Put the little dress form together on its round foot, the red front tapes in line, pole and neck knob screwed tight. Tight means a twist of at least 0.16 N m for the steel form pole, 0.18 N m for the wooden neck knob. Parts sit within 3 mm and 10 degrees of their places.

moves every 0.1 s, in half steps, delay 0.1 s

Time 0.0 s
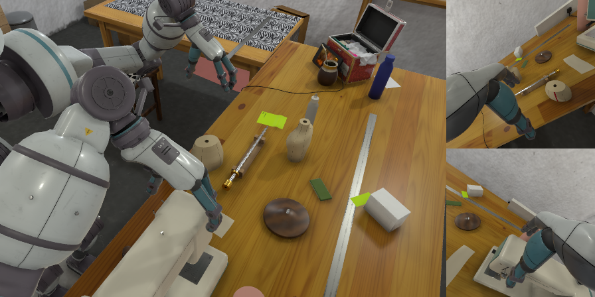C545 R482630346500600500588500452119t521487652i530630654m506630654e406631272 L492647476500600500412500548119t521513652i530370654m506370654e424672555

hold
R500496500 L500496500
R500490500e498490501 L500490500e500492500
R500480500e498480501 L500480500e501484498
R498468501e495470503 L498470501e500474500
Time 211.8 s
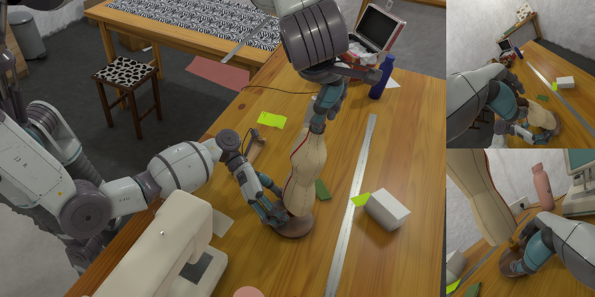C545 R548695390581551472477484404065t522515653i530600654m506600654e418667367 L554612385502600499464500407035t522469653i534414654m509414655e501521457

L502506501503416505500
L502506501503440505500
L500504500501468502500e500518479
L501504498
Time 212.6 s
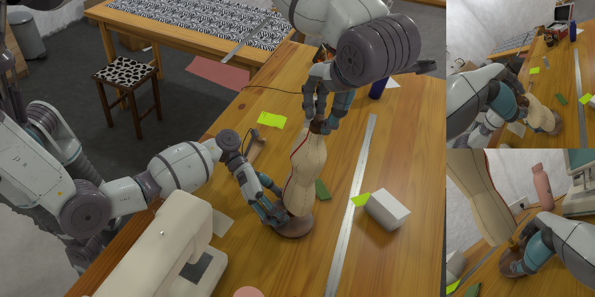C545 R548695390581551472477484404064t522515653i530600654m506600655e418667367 L554612386501600501520500402035t522469653i534414654m509414655e501528449

Lt500497500i500503500m501504499
L502504499500502500500t500494500i500506500m501508499
Lt500491500i500509500m500510500
L504502499500504500500t500492500i500504500m500504500
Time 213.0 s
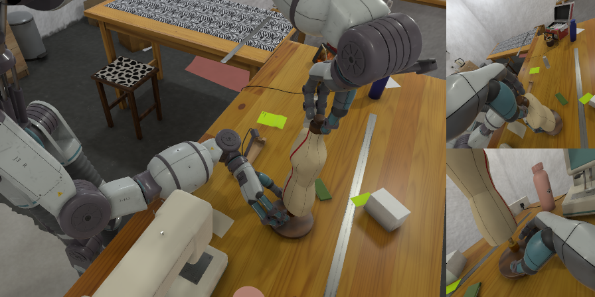C545 R548695390581551472477484404064t522516653i530600654m506601654e418667367 L554612386501600500519500402026t522465653i534418654m509420654e501528449

L506500500500506500500t500498500i500505500m500499500
Rm499497500 L504502499500508500500t500498499i500502499m500504498
L504502499500520500500t501489496i499506498m499509497
L504502499500538500500t502480493i498508497m499513495
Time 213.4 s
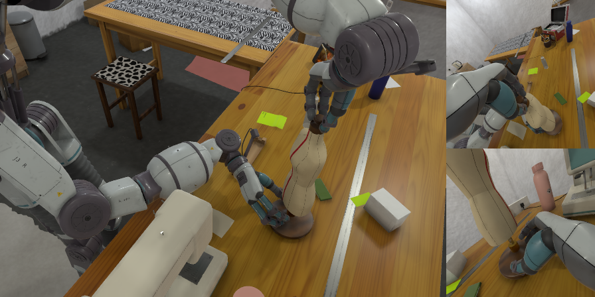C545 R548695390581551472477484404064t522516653i530600654m506601654e418667367 L554612386501600500514500401019t522462653i534424654m509420655e501527451

L504502499500564500500t501484495i499506498m499511496e496462530
L504502499500588500500t501486496
Rm498497500 L504502501500602500500t501484495i499506498m500512495
Rm498497501 L504502501498608499500t501481494i499507498m500513495e508478600
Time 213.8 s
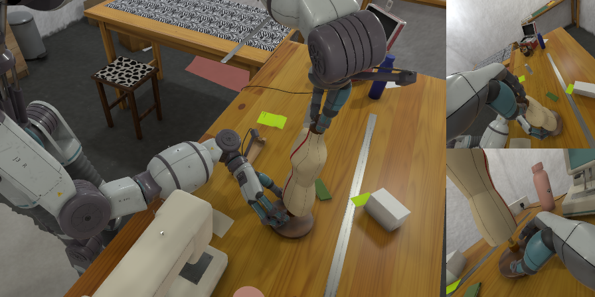C545 R548695390581551472477484404064t522516653i530600654m506600654e418667367 L554612385500600501463501407017t522460652i533426653m508421655e501519460

L504502501498608499500t502478493i499508498m500514495
L506502502496608499500i499507498
Rt490498499m498498500 L506502502496608499500m500514494e499490618
L506502502498606501500t502477492i499507498
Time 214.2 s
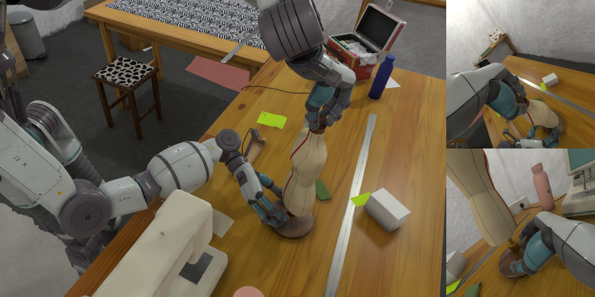C545 R548695390581551472476484404064t522515653i530600654m506600655e418667367 L554612385501600501408501462016t522461652i533427653m508422655e501517482

L506502502498604501500e497516617
L508502502495602503500e495522611
L508502502495594503500e494524592
L508502500495578503500e497532570
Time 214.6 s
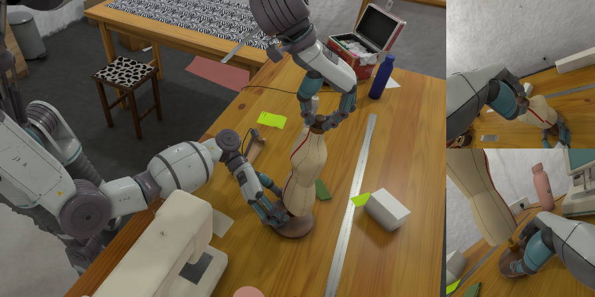C545 R548695390581551472477484404064t523516653i530600654m506600655e418667367 L553612386501600502404500527016t522461652i534427653m509422655e501518499

L508502500497568503500e500534554
L510502501497564503500e501534542
L508502500497562503500e504540532
L509502498497560503500e509560527
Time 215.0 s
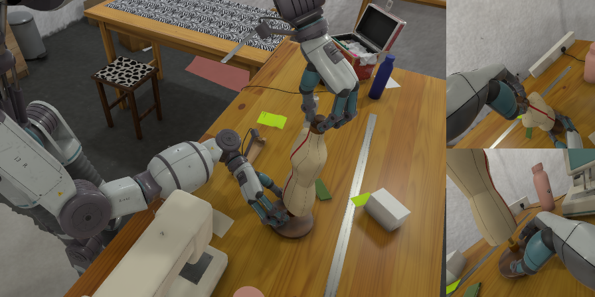C545 R548695390581551472477484404064t523516653i530600654m506600655e418667367 L553612386501600501436500577016t523461652i534427654m509422655e501526511

L509502498499558504500e516594525
L508502500499558504500t500478492e519608515
Rt489497499 L508502500498562506500e517596498
L509502498498566506500e517574478
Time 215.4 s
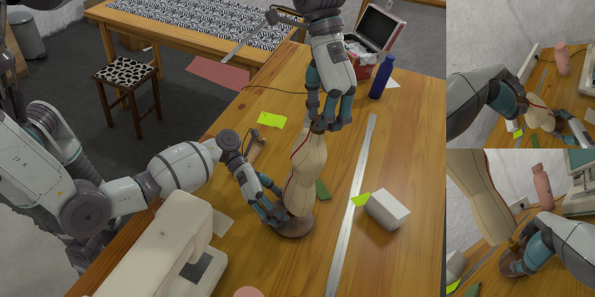C545 R548695390581551472477484404064t523516653i530600654m506601655e418667367 L553612386502600500474500597016t523461652i534427654m509422655e504545515

L507502498501570504500e517562459
Rm497498499 L507502498501578502500
L507502498501588502500e522544419
L509502498503596505500
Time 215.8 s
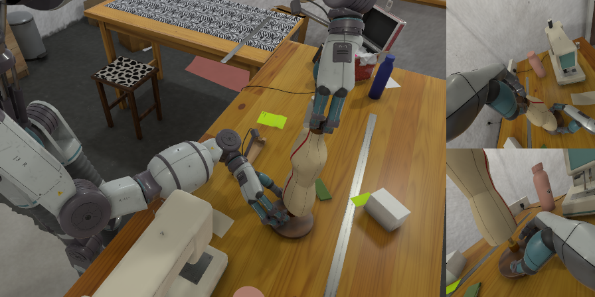C545 R548695390581551472477484404064t522516653i530600654m506601654e418667367 L554612386502600499527500596016t523461652i534427654m509422655e507556504

L507502496503602503500e519518370
Rm498497500 L507502496503606503500
L505500495506608502500t498478493e502492347
L505502495506610502500
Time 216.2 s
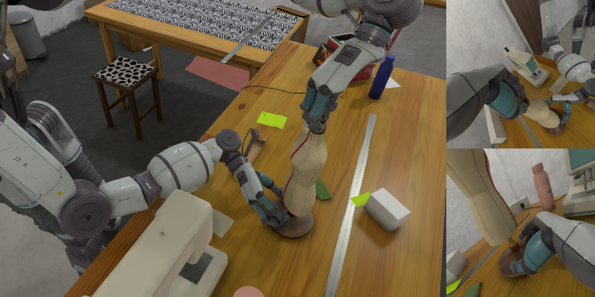C545 R548695390581551472477484404064t522516653i530600654m505601654e418667367 L554613386500600497585501552016t523460652i534426654m509421655e510559479

L505500495506608500500e489478358
Rt490497500 L504502495506594500500e484458386
L502502494507578498500t498481493i498508497m499516493e481430410
L502500494507568498500e478420428
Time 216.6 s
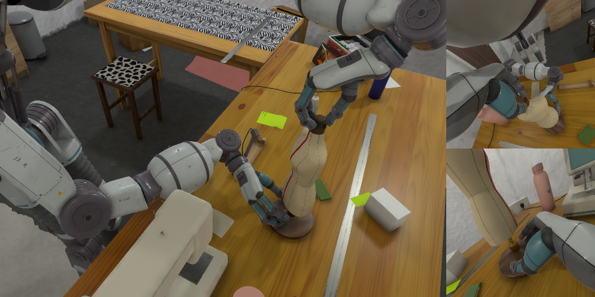C545 R548695390581551472477484404064t523516653i530600654m506600654e418667367 L554613386499600498598500482016t523459652i534426654m509420655e507551457

L503500497505562497500e481430441
L503500497504558499500e483448456
Rt489496499m498497500 L503500497504544499500
hold
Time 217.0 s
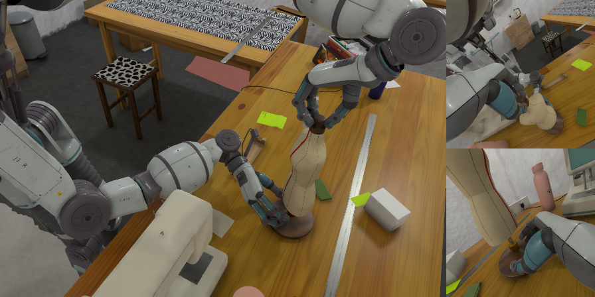C545 R548695390582551472477484404064t523516654i530600654m506600654e418668367 L554613386499600500581500442016t523459652i534426654m508421655e504541448

hold
Rt489496498 L502500499501500498500
hold
hold
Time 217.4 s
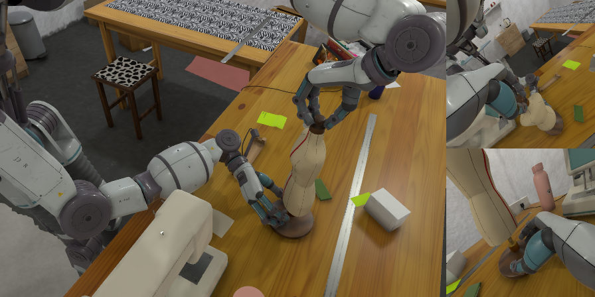C545 R548695390581551472477484404064t523516653i530600654m506600654e418668367 L554613386499600500578501438016t523459652i534426654m508421655e504540448

Rt489496499 Lt498490497i499504499m500508497
Rm498498500 L502500499501498498500t500499500i500501500m500501500
Lt500501500i500499500m500499500
L502502499500494500500
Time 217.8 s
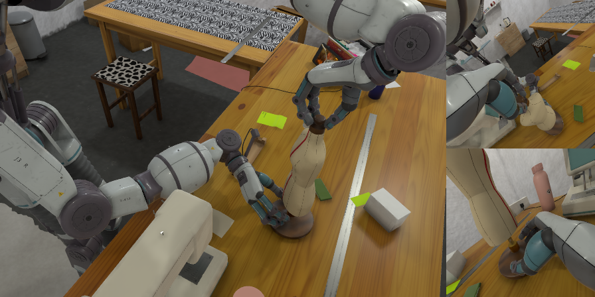C545 R548695390581551471476484404065t523515653i530600654m506600654e418668367 L554612386500600500579500439017t523460653i534425654m508421655e504540448

L502502499500478500500t500501500i500499500m500499500e500502500
L502502499500456500500m500498500
L504502499500430500500t500505500i500495500m500495500e510510532
Rt489497499 L502506501499412502500t499508500i499492499m500495499
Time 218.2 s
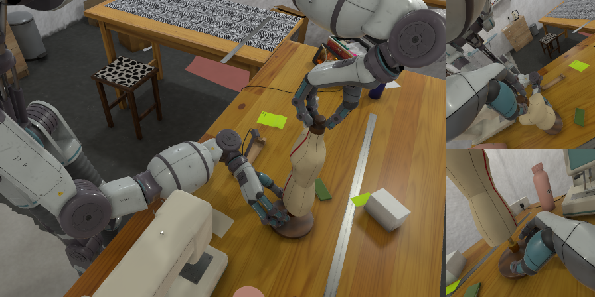C545 R548695390581551471477484404065t522515653i530600654m506600654e418667367 L554612386501600501588500452021t523462653i534422655m508419655e504541449

L503504503498402501500i499491499m501496499
L503500503498400501500i500495500e520520615
Rt489498499m498499501 L503500505498400501500t499501500i500499500
L501502502496400501500i500501501
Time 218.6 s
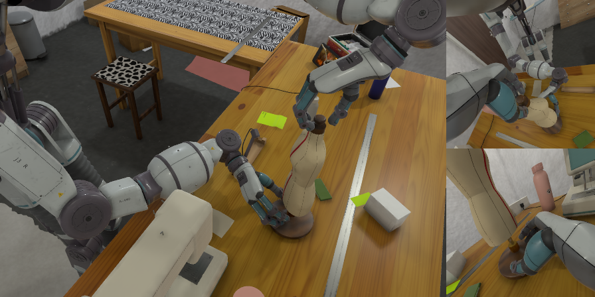C545 R548695390581551472477484404065t523515653i530600654m506600654e418667367 L554613386500600502596499527035t522469653i534413654m509414654e508544471

Rt489498500 L502500501496398501500e503510642
L502500501496398501500
L502502501496398501500e485478624
L502500499494400498500
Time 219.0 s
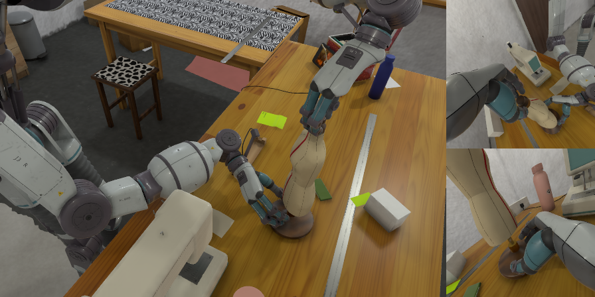C545 R548695390581551471477484404064t523516654i530600654m506601655e418668367 L554613386499600502553498585035t522469653i534414655m509414654e507542497

L501500498494408498500e472432579
L499502498496416499500
L501502498496424499500e468400518
Rt488496498 L501506496496430499500
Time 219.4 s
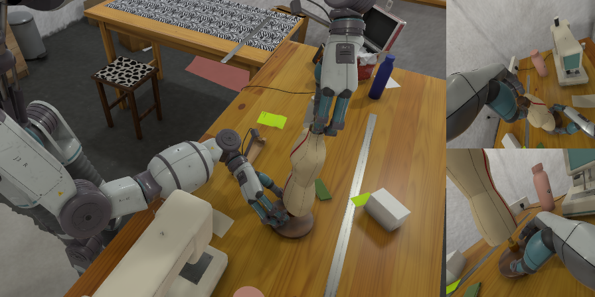C545 R548695390581551471477484404064t523516654i530600654m506600655e418667367 L554612386499600501491499600035t522469653i534414655m509414654e502525507

L503504497499434498500e457366453
L502504499501440498500
Rm498499500 L502502499501446498500e445370406
L504502501501456498500e447394407
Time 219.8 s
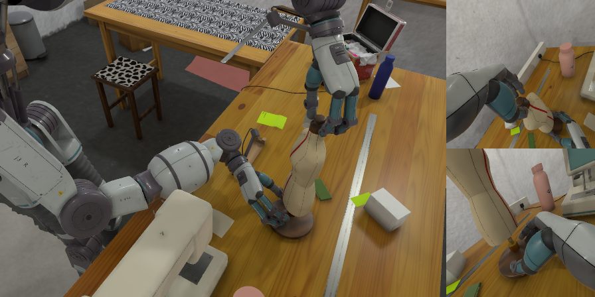C545 R548695390581551471476483404064t523515653i530600654m506600655e419667367 L554613385499600499447500585035t522469653i534414655m509414654e492499494

L504502501501474496500e466438435
Rm498499500 Le484474475
Rm498500500 Le496494491
Le498496493
